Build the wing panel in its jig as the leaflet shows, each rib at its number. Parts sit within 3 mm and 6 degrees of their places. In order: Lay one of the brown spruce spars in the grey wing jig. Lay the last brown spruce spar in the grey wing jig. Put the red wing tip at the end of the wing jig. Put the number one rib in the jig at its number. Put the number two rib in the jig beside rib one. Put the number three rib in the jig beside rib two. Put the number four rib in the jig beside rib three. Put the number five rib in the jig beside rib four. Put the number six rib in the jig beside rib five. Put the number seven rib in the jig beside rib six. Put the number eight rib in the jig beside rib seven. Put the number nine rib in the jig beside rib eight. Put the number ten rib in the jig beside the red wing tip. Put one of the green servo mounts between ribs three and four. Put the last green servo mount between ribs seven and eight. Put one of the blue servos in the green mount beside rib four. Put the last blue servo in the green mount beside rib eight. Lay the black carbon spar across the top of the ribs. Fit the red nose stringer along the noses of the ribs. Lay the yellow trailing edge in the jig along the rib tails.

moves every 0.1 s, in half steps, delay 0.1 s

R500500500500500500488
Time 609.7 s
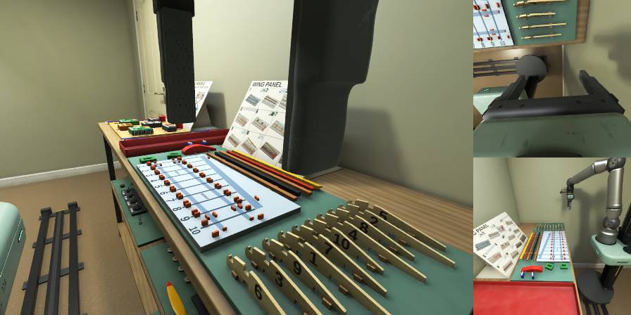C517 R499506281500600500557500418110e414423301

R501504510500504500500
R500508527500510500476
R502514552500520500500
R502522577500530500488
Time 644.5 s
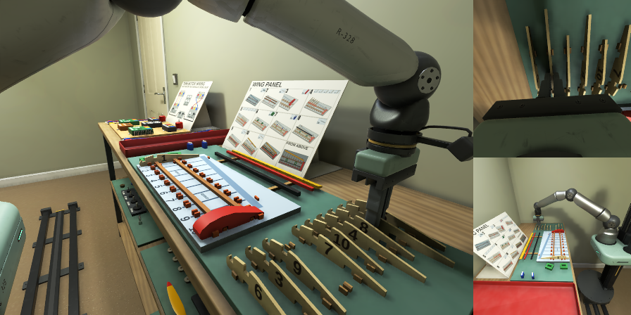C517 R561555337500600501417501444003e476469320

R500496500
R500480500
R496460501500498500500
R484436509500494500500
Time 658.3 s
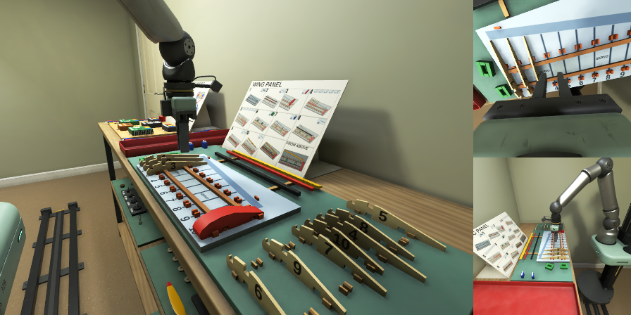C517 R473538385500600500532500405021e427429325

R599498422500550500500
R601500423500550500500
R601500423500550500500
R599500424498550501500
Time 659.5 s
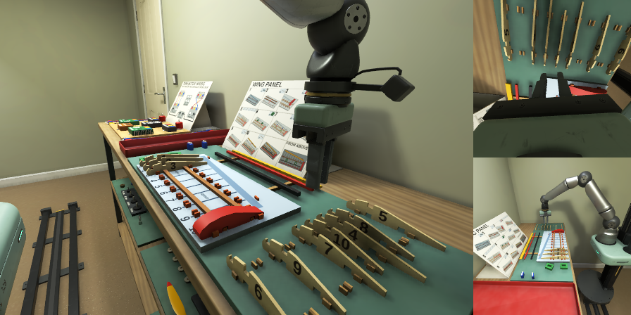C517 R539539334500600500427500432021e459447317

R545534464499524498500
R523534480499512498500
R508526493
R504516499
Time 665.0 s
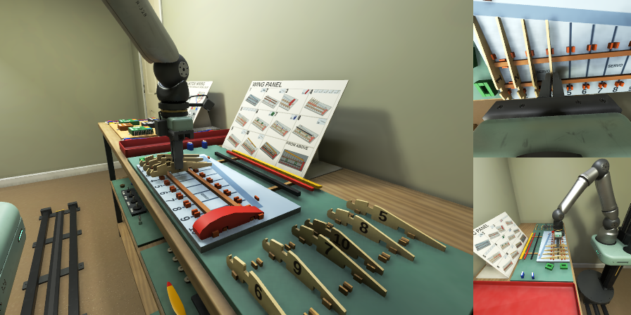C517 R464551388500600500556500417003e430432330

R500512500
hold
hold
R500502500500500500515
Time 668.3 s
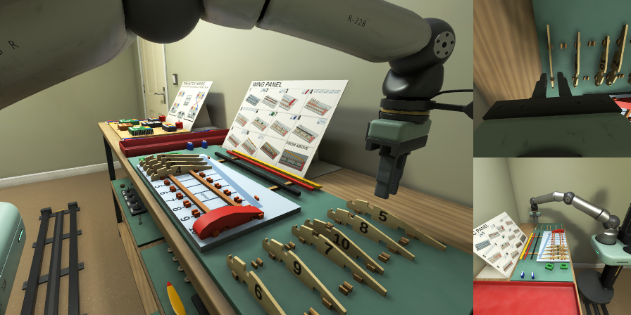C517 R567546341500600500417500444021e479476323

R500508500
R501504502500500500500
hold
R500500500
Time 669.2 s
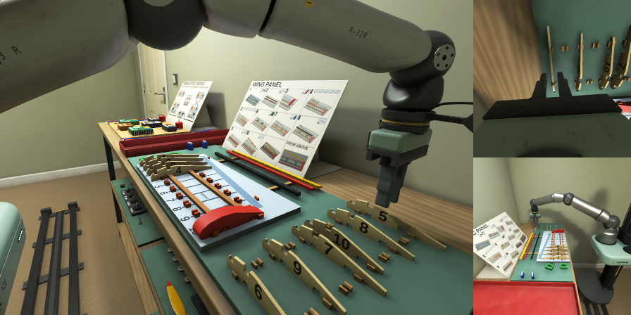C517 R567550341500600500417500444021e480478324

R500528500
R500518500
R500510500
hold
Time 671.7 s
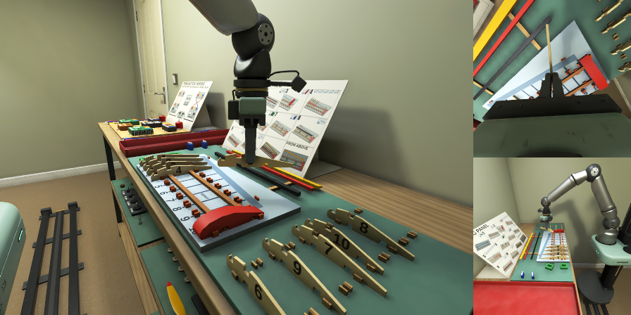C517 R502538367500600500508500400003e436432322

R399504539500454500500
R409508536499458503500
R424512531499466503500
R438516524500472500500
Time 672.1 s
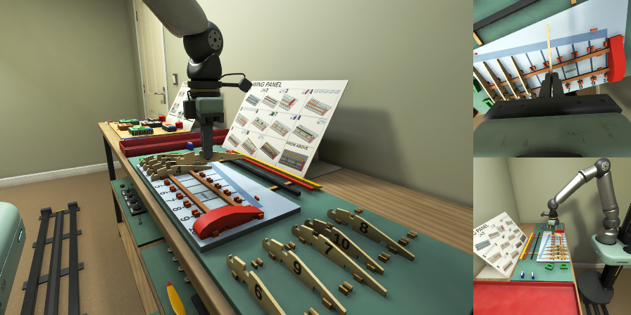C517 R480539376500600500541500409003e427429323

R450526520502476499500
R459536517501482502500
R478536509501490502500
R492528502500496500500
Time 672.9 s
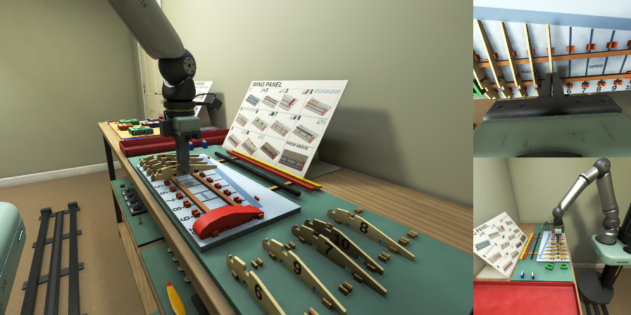C517 R469549380500600500556500417003e429430326

hold
R500504500
R500508500
R502510499
R502512499
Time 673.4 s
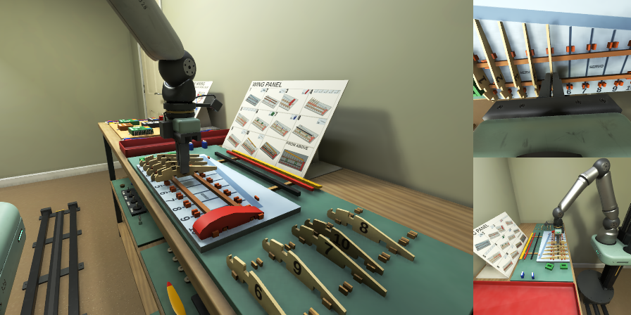C517 R469550380500600500556500417003e429430326

R500512500
R500512500
R500508500
hold
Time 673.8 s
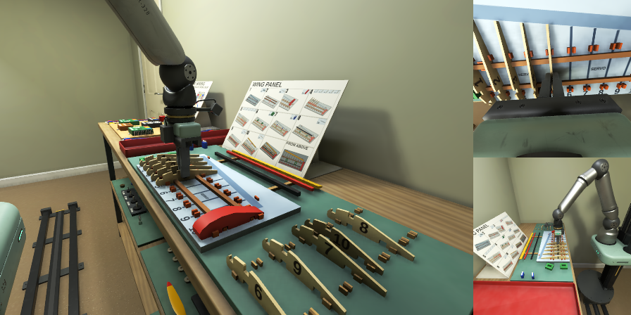C517 R469552380500600500556500417003e431431327

hold
R500502500500500500515
hold
hold
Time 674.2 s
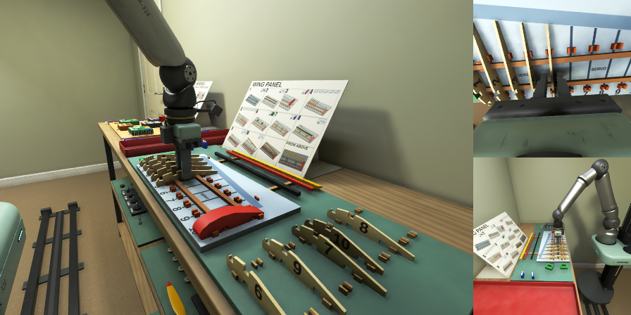C517 R469553380500600500556500417018e431431327

hold
R501490502
R501474502
R505456490500506500500
R514440470500516500500
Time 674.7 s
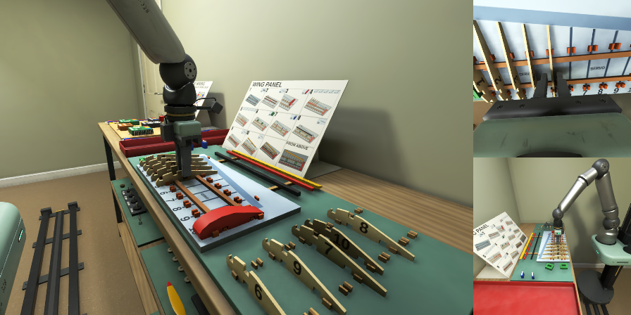C517 R469549380500600500556500417018e428429325

R526442443500530500503
R538462416500546500500
R548480400500558500500
R550490395500560500500
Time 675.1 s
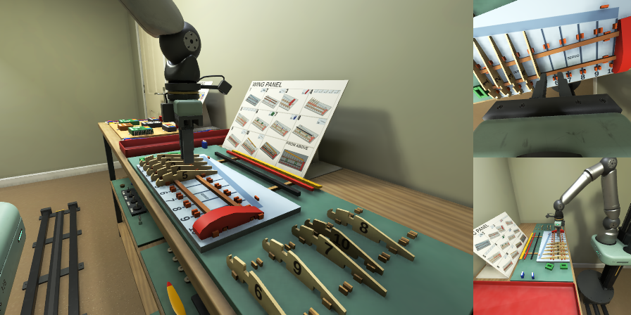C517 R476538365500600500530500405021e420426317

R550496395500560500500
R552500395498560501500
R552500395498560501500
R550500395500560500500
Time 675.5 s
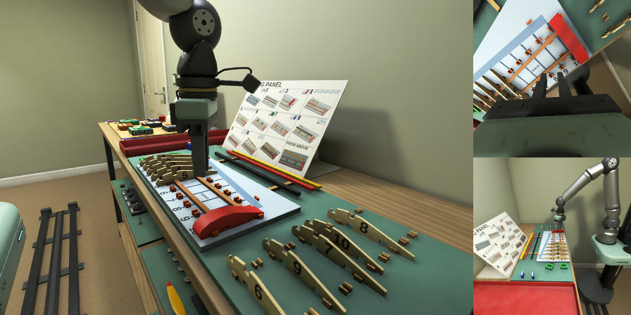C517 R488537341500600500484500401021e421425312

R550502395500560500500
R552504395500558500500e530508476
R549508400500556500500
R542512409497552499500
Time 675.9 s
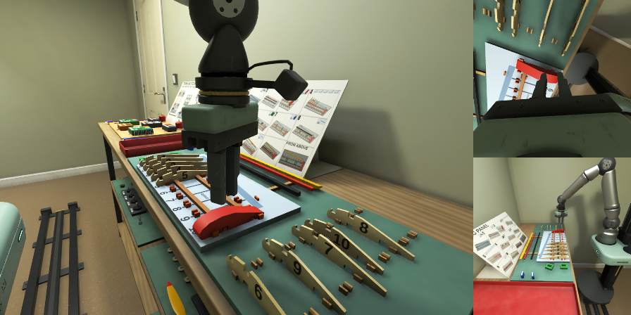C517 R499538318500600501441500419021e428427307

R535520426497544499500
R530530438500534500500
R521534455500524500500
R510530480
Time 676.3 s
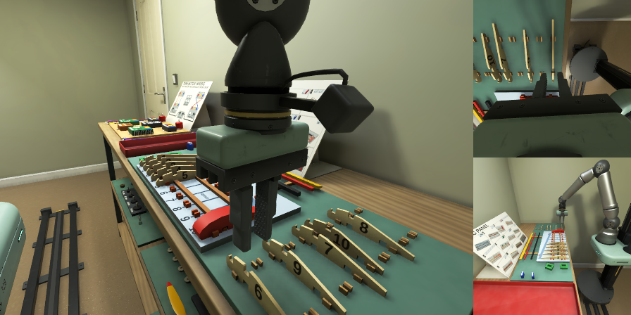C517 R507543302500600501419500441021e436430305

R503522495499504498500
R500514500
hold
hold
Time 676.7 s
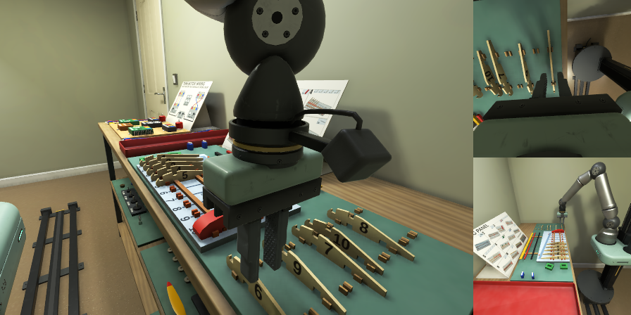C517 R508548301500600500417500444021e438431305

hold
R500516500
R500530500498498501500
R503534501
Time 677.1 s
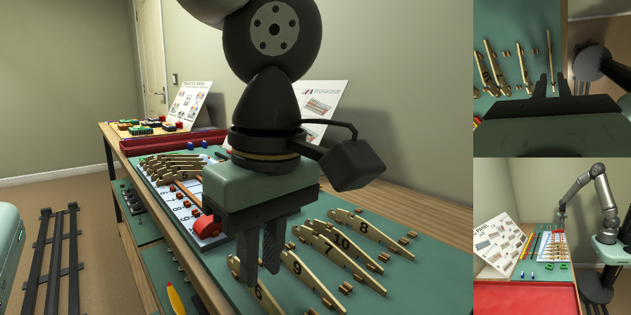C517 R508551301500600500417500444021e440432305

R500528500
R500518500
R500508500
R500504500
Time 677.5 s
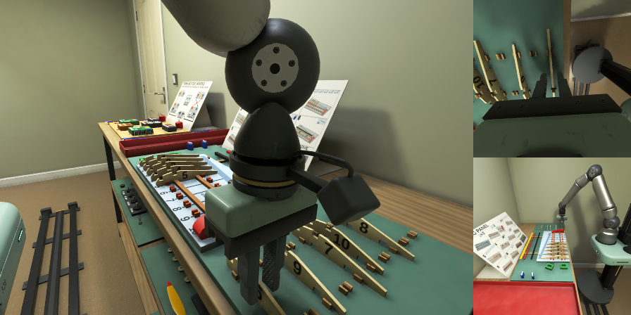C517 R508555301500600499418500443021e442434305

R500502500500500500479
hold
hold
hold
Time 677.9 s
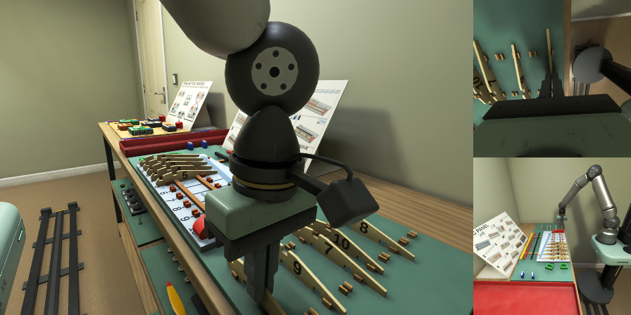C517 R508555301500600499417500444003e443434305

R500496500
R500480500
R500460500
R496432506501496502500
R492416520501488502500
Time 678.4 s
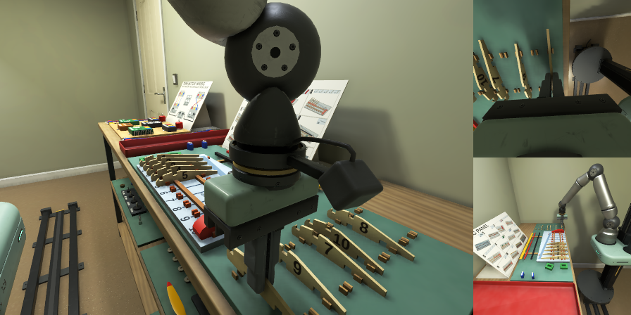C517 R508549301500600499418500443003e437431305

R476428554500466500500
R460454591500444500500
R450476607500434500500
R448490612501430502500
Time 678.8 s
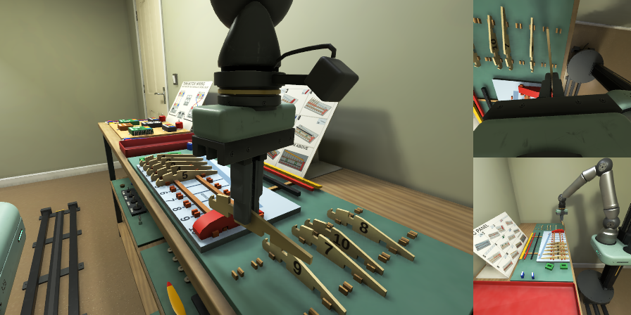C517 R501535316500600499440500420003e425426308

R450496611501428502500
R450498611500428500500
R448500612502430499500
R448502612503432501500
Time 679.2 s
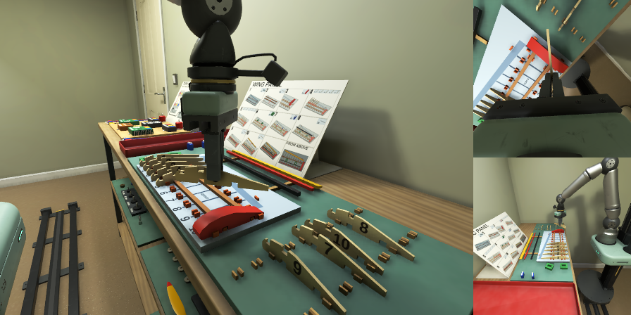C517 R489534340500600499491499400003e420425312

R454506603501434502500
R457512594500440500500
R465516579500450500500
R472522562500462500500
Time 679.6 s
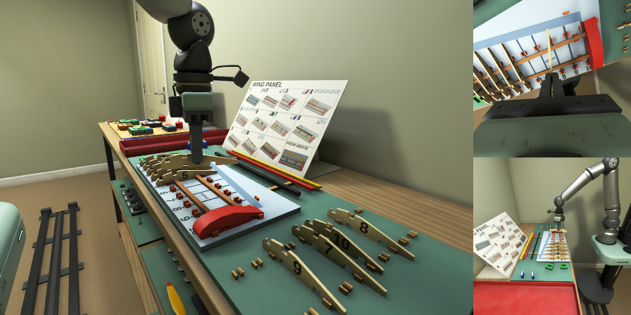C517 R479536363500600499539499408003e421426317

R481536544502472499500e528512514
R486546530502482499500
R494544515501492502500
R497536505
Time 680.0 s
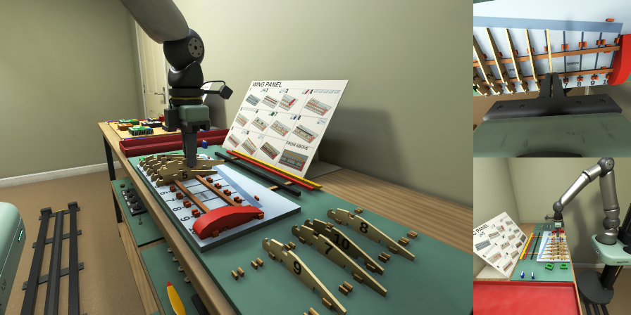C517 R475545371500600500556500417003e428429321

R499522498
R500510500
R500504500
hold
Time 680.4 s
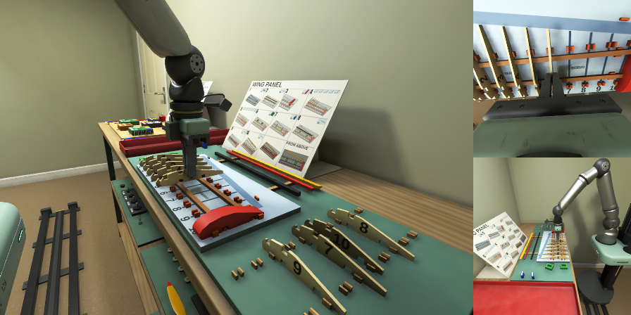C517 R475549372500600500556500417003e430430322

hold
hold
R500504500
R500508500
R502510499
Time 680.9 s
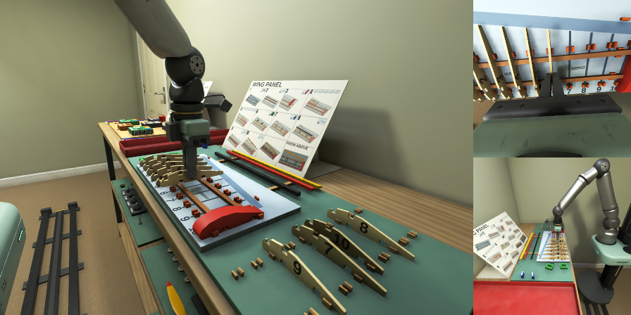C517 R475550372500600500556500417003e430430322

R500512500
R500512500
R500512500
R500510500
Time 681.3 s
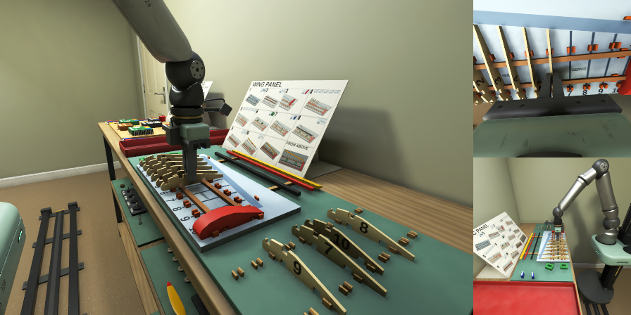C517 R475552372500600500556500417003e432431323

hold
hold
R500500500
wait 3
R500500500500500500515
hold
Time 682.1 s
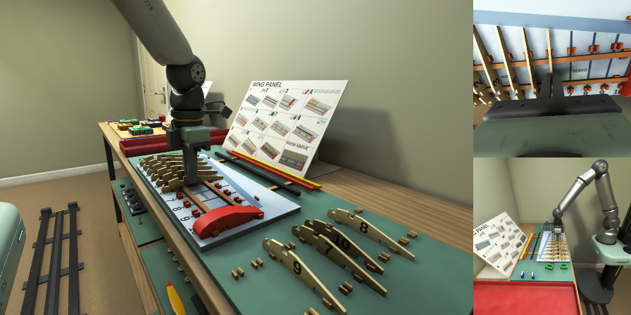C517 R475553372500600500556500417005e432431323

hold
hold
R500494500
R500478500
R506458494500504500500
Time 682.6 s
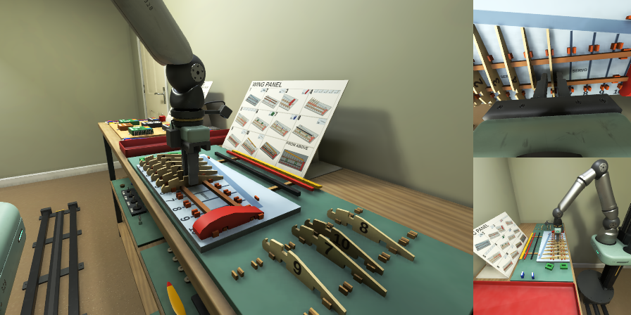C517 R475551372500600500556500417018e430430323

R522442478500518500500
R546440460500534500503
R569458440500550500500
R585478424500564500500
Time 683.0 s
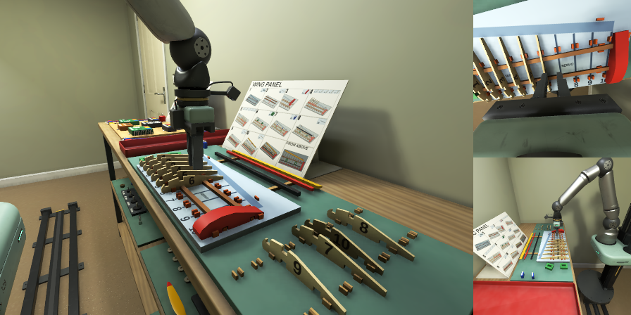C517 R482539365500600500539500408021e426428318

R589490418500568500500
R590496420500568500500
R590500420500568500500
R591502418500570500500
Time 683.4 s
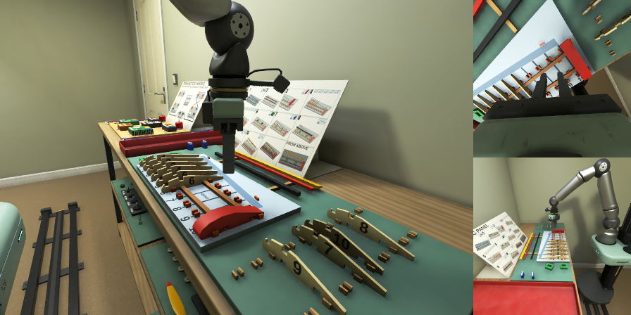C517 R502537347499600500487500401021e434431315

R589502418499568498500
R586506422499566498500
R580510428500562500500
R572518437500554500500
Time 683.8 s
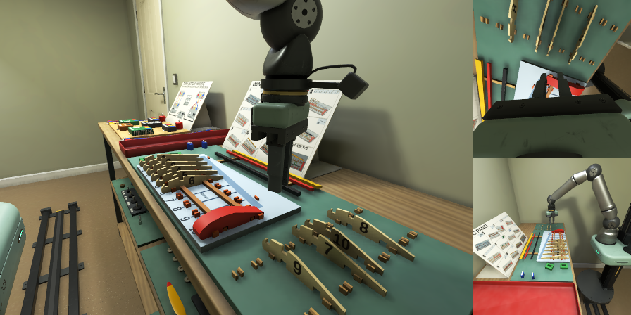C517 R522538329500600501439500421021e446437314

R559528447497544499500
R543532463499532498500e539528491
R525532479499518498500
R510528491
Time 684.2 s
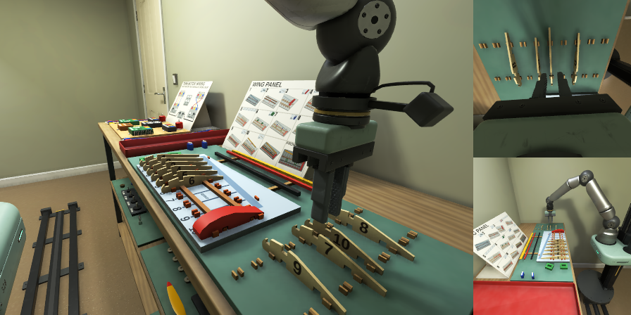C517 R534544319500600500418500443021e455443313

R502518499
R500506500500500500500
hold
hold
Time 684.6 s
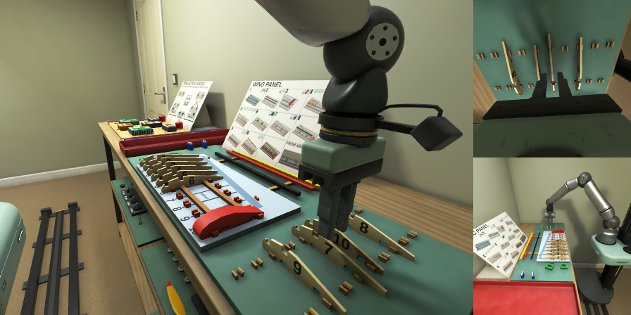C517 R534548319500600500417500444021e456444313

R500516500
R500530500
R500534500
R500528500
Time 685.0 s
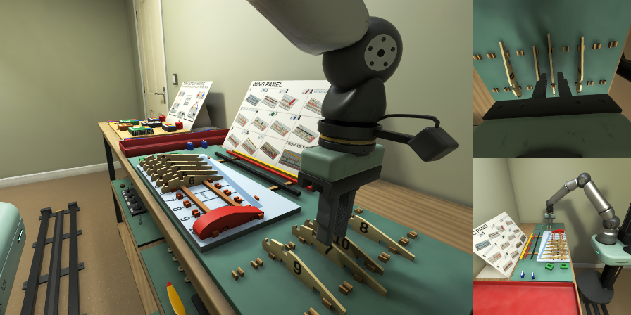C517 R534552319500600500417500444021e458446313

R498518501
R498510501
hold
R501500502500500500479
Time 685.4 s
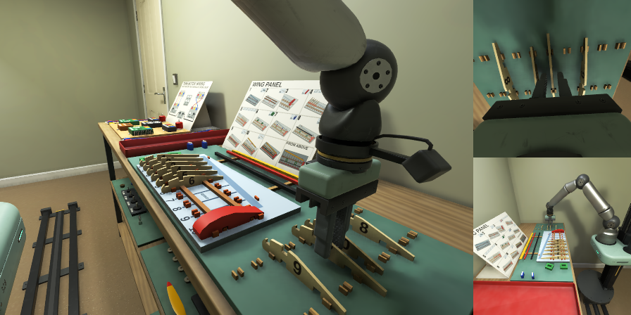C517 R534555319500600500417500444021e459447314

hold
R500500500
hold
R500498500
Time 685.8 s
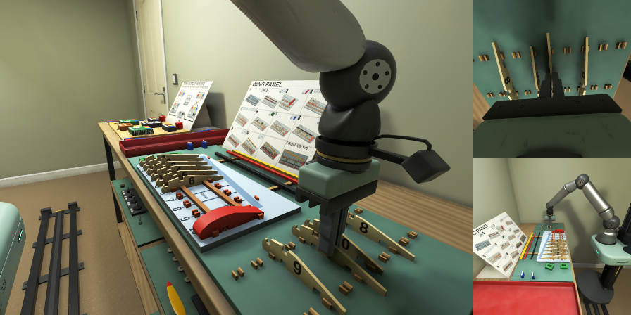C517 R534555319500600500417500444003e459447314

R500482500
R500460500
R497434503500496500500
R487416511500488500500
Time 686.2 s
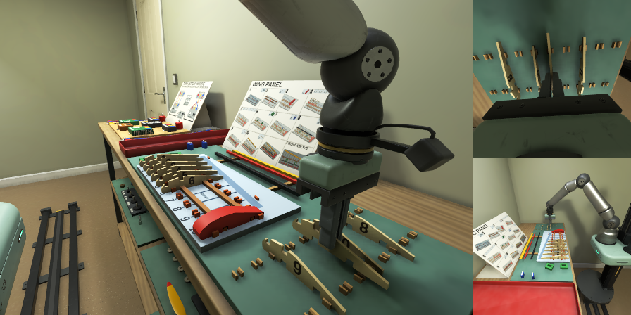C517 R534549319500600500418500443003e455443313

R459428534500466500500
R431454558500442500500
R419476568500432500500
R417490569501430502500
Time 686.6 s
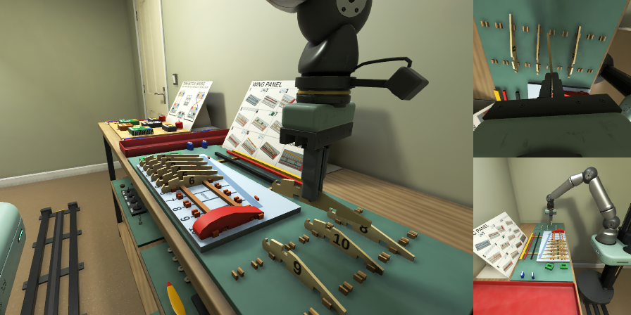C517 R523536328501600500440501420003e442434314

R417498569499430503500
R417498569500432500500
R417500569500432500500
R419502566500430500500
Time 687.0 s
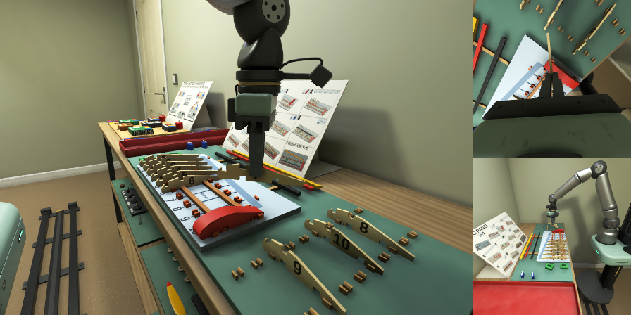C517 R504535344501600500490500401003e431429315

R422506565501434502500
R427508560501440502500
R441514551500450500500
R452522541500460500500
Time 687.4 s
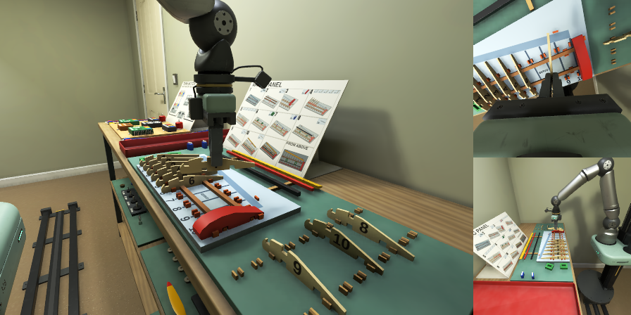C517 R487536357500600500539500408003e424427316

R466536530501472502500
R477546520501482502500
R490544509500490500500
R497534503
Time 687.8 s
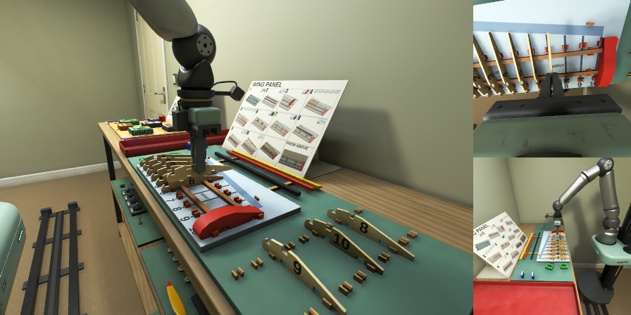C517 R481545363500600500556500417003e428428319

R500520500e516506499
R499510498
hold
hold
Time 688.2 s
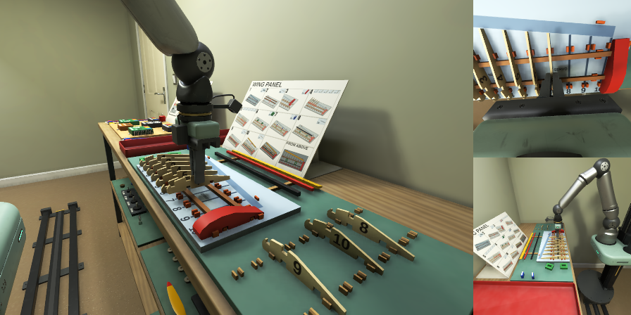C517 R480549363500600500556500417003e430429319

hold
R500508500
R500514500
R500516500
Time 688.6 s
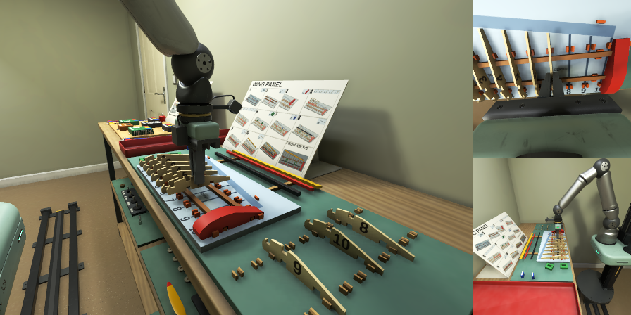C517 R480550363500600500556500417003e431430319

R500516500
R500510500
R500504500
R500502500
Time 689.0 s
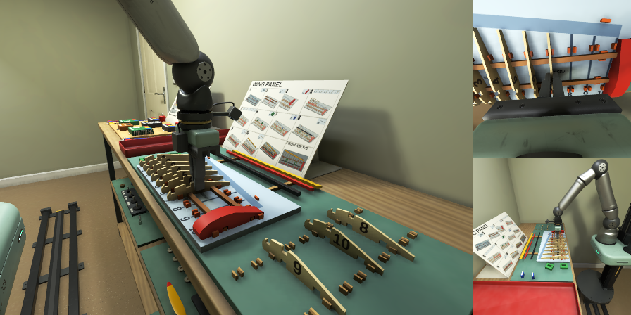C517 R480552363500600500556500417003e432430320

hold
R500502500500500500515
hold
hold
hold
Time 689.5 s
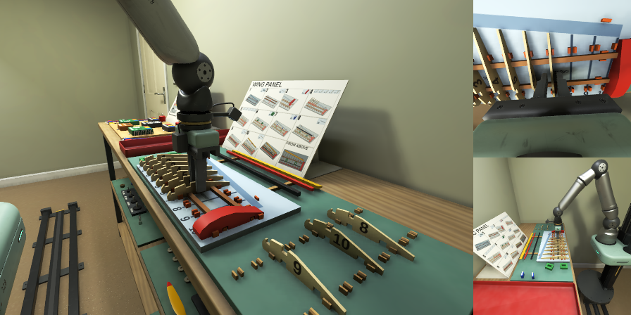C517 R480553363500600500556500417018e432430320

R500496500
R500482500
R504462499500502500500
R524444490500514500500
R548438480500530500503
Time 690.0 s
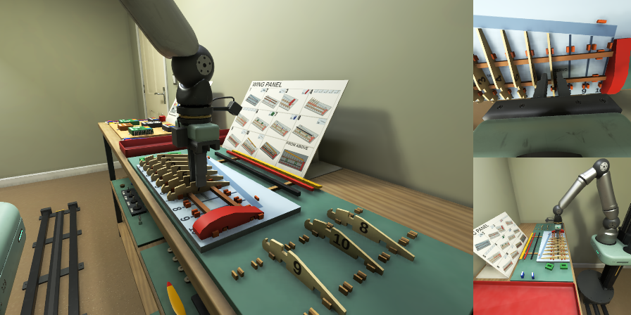C517 R481547363500600500555500416018e429428318

R578454468500548500500
R600474457500560500500
R610490452500566500500
R610494452500568500500
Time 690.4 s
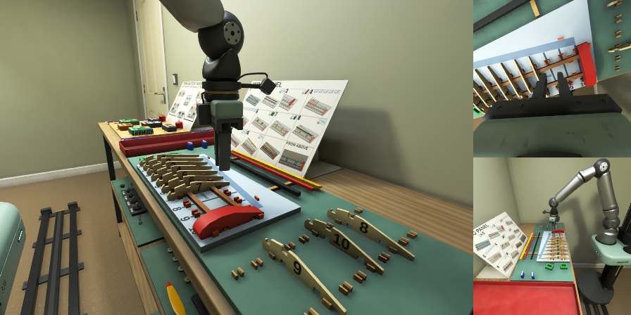C517 R500538355500600500518500402021e435431317

R613498453500568500500
R613502453500570500500
R610504452500568500500
R609504452499566498500
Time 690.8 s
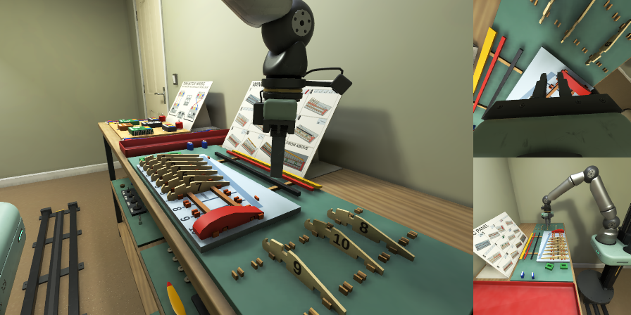C517 R525537344499600500465500406021e450440319

R603508456499564498500
R593514461499558498500
R578526468499546498500
R559534475499536498500
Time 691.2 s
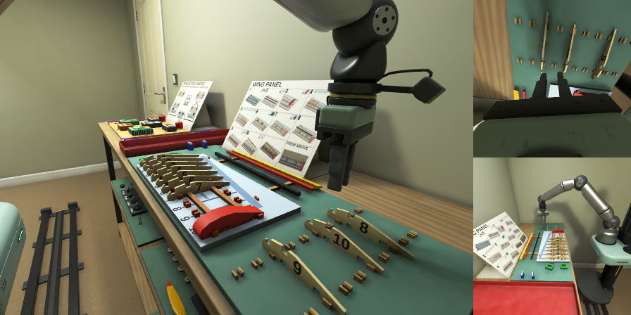C517 R547540335500600500426500432021e465453320

R537534484500522500500
R515530495502510499500
R504520499
R500510500
